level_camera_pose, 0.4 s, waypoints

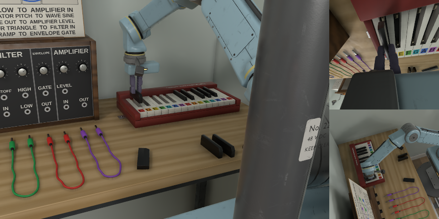R -85 323 974, 0 100 0, 90 0 44, 9. Camera 415, 1 37 93, 100 -4 0
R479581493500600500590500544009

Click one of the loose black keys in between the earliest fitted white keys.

R479584495500600500590500543000
